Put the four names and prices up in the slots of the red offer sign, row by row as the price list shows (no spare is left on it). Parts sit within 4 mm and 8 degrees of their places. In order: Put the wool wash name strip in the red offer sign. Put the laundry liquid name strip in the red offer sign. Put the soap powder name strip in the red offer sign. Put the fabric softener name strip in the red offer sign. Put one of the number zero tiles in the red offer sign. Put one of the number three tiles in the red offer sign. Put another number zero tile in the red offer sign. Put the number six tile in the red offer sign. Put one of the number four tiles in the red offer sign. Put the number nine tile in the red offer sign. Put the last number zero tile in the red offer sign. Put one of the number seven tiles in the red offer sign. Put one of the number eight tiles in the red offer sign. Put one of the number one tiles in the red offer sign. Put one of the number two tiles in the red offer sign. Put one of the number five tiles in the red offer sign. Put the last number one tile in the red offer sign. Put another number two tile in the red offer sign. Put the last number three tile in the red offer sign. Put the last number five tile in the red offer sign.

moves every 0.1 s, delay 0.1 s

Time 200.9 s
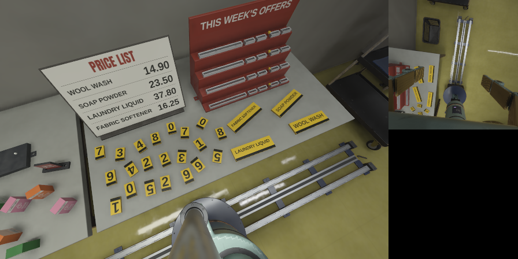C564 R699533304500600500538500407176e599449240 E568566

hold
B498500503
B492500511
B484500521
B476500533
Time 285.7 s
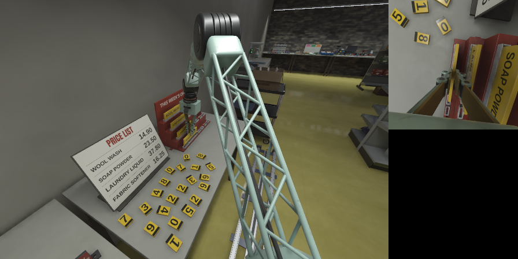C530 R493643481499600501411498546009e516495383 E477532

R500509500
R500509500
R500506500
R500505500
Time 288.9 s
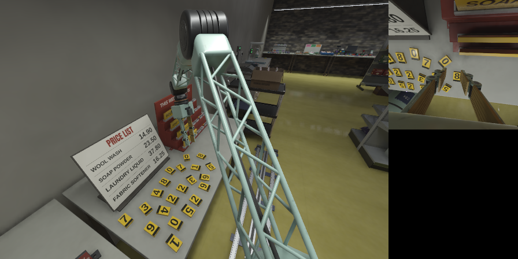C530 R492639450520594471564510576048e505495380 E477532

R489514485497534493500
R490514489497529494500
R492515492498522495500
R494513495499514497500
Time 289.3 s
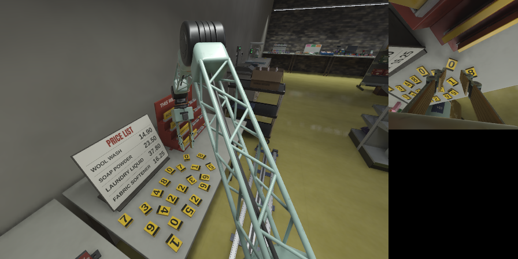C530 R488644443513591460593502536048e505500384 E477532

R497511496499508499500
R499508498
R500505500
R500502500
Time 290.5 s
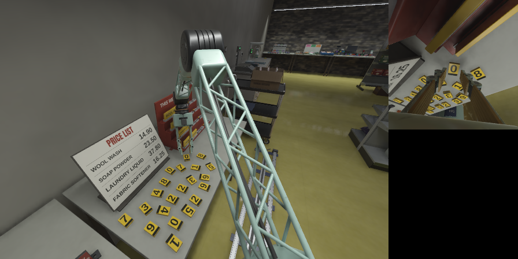C530 R487653442510590457598500521048e505505388 E477532

R500513501
R500509500
R500505499
hold
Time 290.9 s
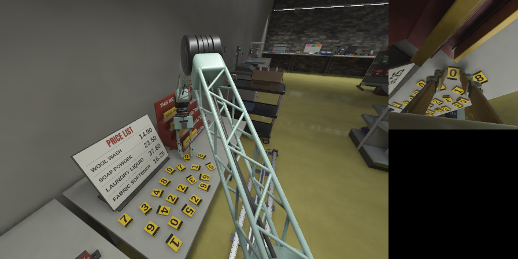C530 R487658442509590457598500520048e505508390 E477532

hold
hold
R500500500500500500489
hold
hold
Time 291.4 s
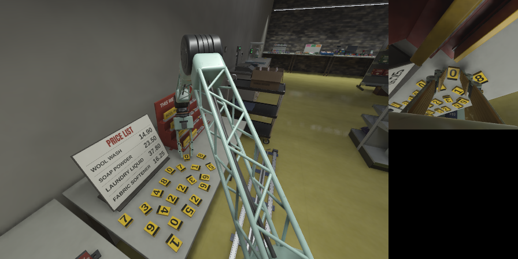C530 R487658442509590457598500520045e505508390 E477532

hold
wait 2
R500497500
R500494501500500501500
R502487504500500502500
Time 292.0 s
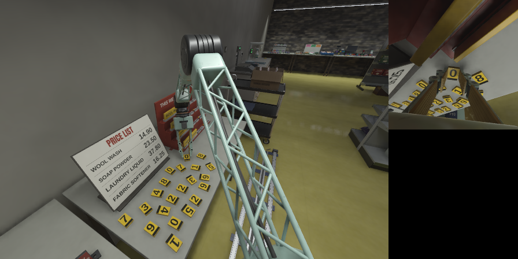C530 R487658442509590457598500520038e505508390 E477532

R506481508500499504500
R511474515500499507500
R516469524500498511500
R522465534500497515500
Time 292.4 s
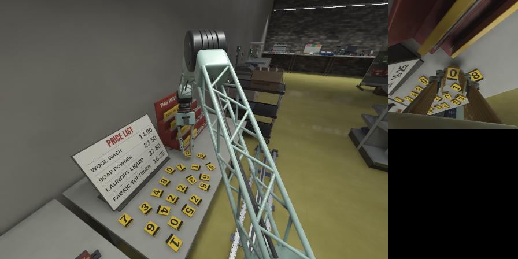C530 R489650445505591458598505521038e509504389 E477532

R526464542502497518500
R528465548504496521500
R528466551506496523500
R527469554509496523500
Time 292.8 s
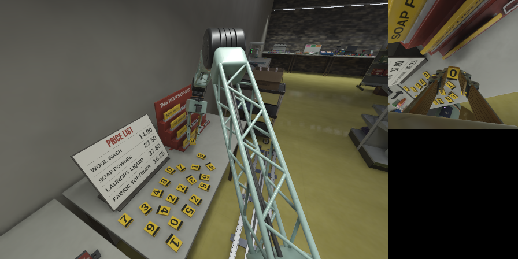C530 R499635461485591460593527527038e525504391 E477532

R525470555511496523500
R522472557514495522500
R520475560516496521500
R517477560519496521500
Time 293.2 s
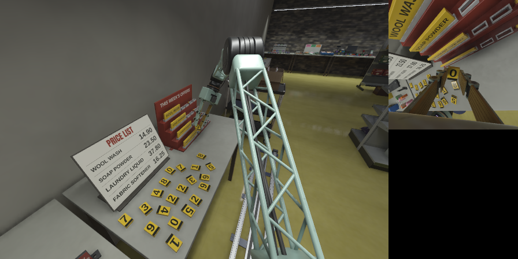C530 R509623484460587471578549539038e543510397 E477532

R515481562521497520500
R512483563524497519500
R509486565526498518500
R507489565528498516500
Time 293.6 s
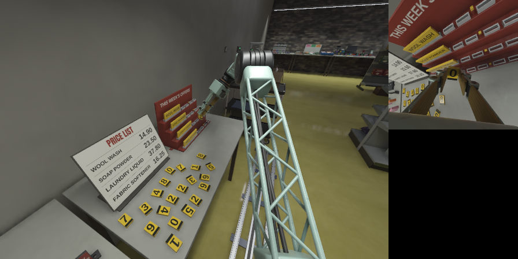C530 R516614509440579490561554558038e556521403 E477532

R504492566529499515500
R501494566531500513500
R500497566532501511500
R497500563532501509500
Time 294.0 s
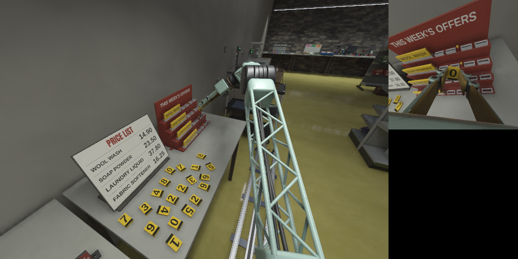C530 R518610535426566513548538579038e564534408 E477532

R496505558530502507500
R495508547525503506500
R496509535519503505500
R498511522513503503500
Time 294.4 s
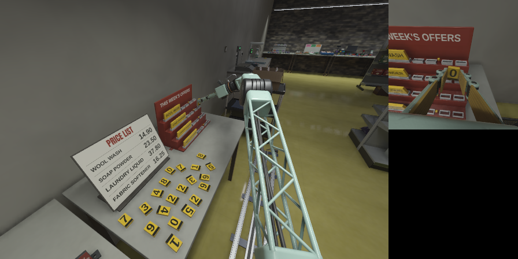C530 R516611557420550534544510589038e566549413 E477532

R499511512
R499506504503502501500
R499505502
R499503500501501500500
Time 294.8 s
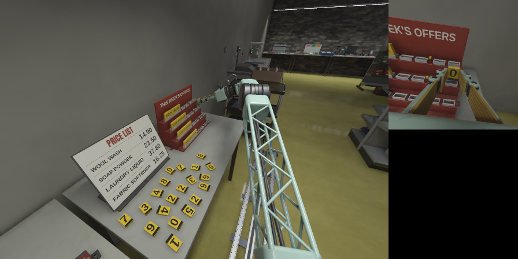C530 R516614563420543541545501589038e566553415 E477532

hold
hold
hold
R500502500
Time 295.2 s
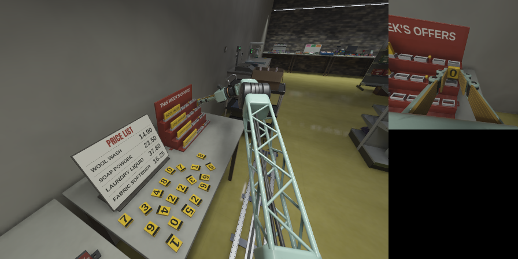C530 R516615563420543542546500589038e566552414 E477532

R500503500
R500506499
R500508499
R500510500
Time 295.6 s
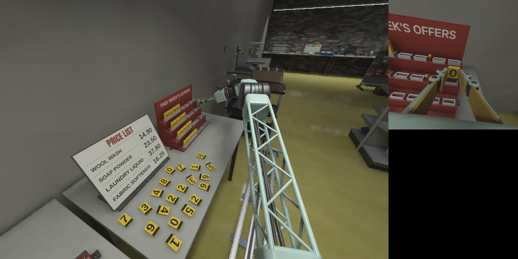C530 R516617563420543542546500589038e566552415 E477532

R500510500
R500509500499500500500
R500510500
R500507500
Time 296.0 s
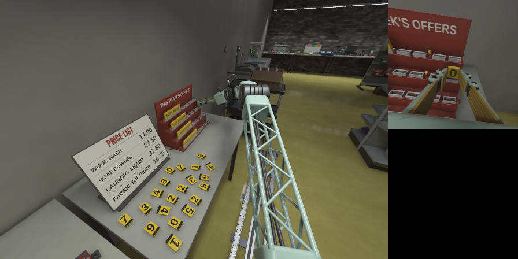C530 R516621563420543541546501589038e566553415 E477532

R500503500
R500502500
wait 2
R500502500500500499510
hold
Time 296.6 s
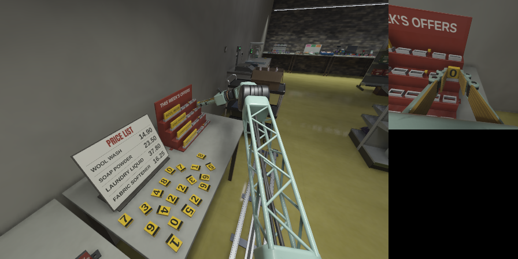C530 R516622563420543542546500589038e566555415 E477532

hold
hold
hold
hold
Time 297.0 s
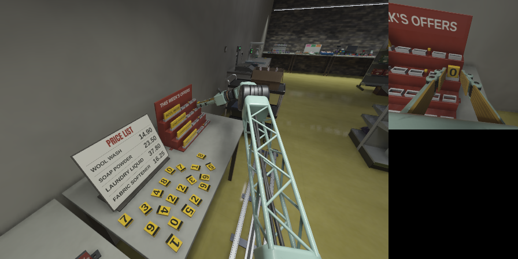C530 R516622563420544542546500589048e566554415 E477532

R501499500
R503498499
R506495496
R509491493
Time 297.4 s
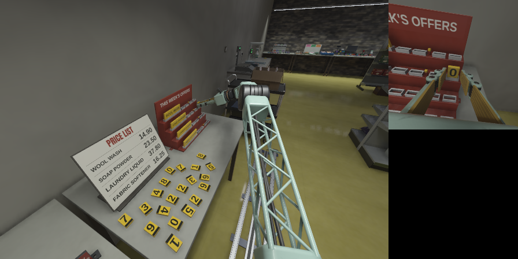C530 R516622563420544542546500589048e566554415 E477532

R510489488499500499500
R508490483498500498500
R502491474497500496500
R496494466495500494500
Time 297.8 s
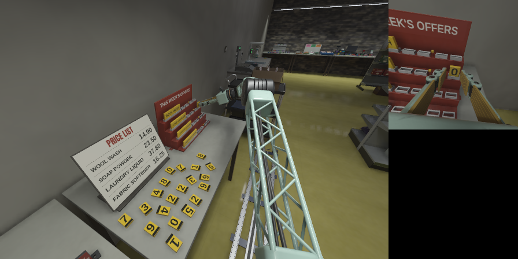C530 R520618558421544542547500588048e568545412 E477532

R488497457494501491500
R483500450493500489500
R478501445492500488500
R477502442490500487500
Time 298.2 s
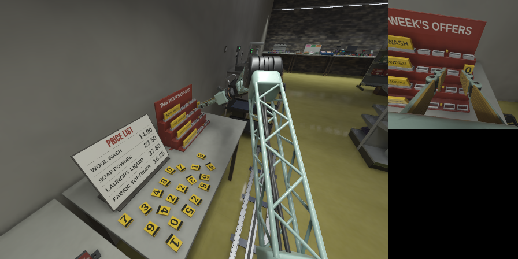C530 R516617542426553541549501587048e563521402 E477532

R475502440490500487500
R475503438489500487500
R475504438489499487500
R474504437489499486500
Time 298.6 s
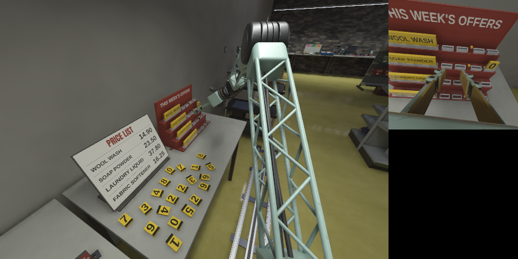C530 R507618518436567537552502585048e553497387 E477532

R474505438489499486500
R473505438489500487500
R474506439489500487500
R474506438490500487500
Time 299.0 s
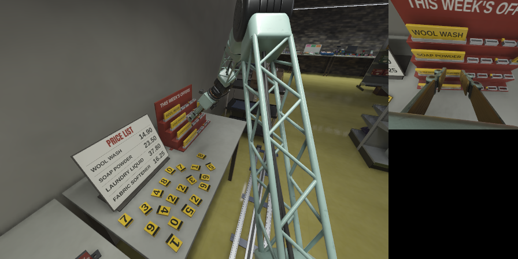C530 R496620492449581529554504584048e541481372 E477532

R474507439490500487500
R474508439490500487500
R474508439489500487500
R474508439489500488500
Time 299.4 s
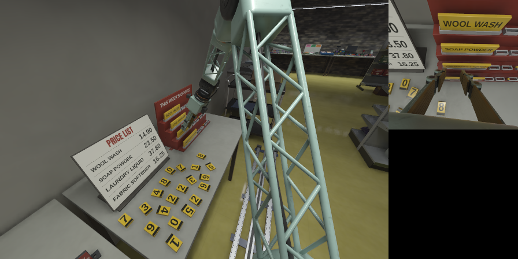C530 R486623466464591521556504582048e529470359 E477532

R474509439489501488500
R475510439490501488500
R474511440490501487500
R474510440490501488500
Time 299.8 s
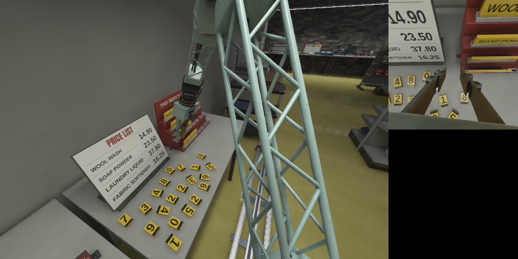C530 R476626441479597510559504581048e517465348 E477532

R474511440490501488500
R475512440490501488500
R474513440490501488500
R474513440490501488500
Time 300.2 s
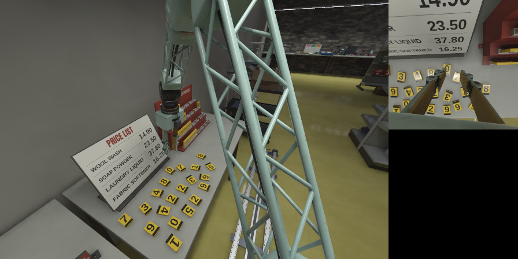C530 R465631416496600499561503579048e505463341 E477532

R474513440490501489500
R474514440490502489500
R474514440490502489500
R474515440490502489500
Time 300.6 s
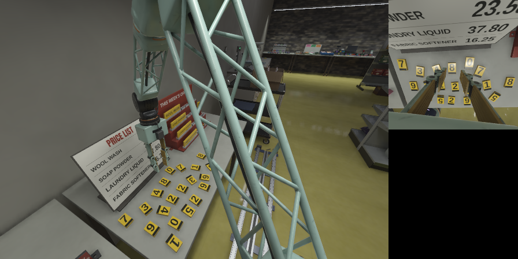C530 R455636391512599488563502577048e490465336 E477532

R475515442491501490500
R476516446491501490500
R479516453492502492500
R484517464493502494500
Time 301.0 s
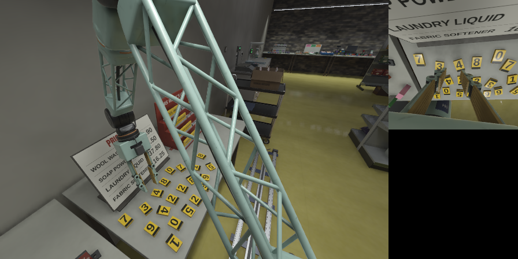C530 R445642367527594478565500576048e474470332 E477532

R489515475495502496500
R492513486496501498500
R496509494
R499506499
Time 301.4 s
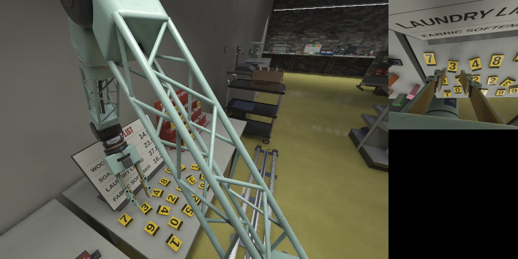C530 R440648355534590472566499575048e464476332 E477532

R499504500
hold
hold
hold
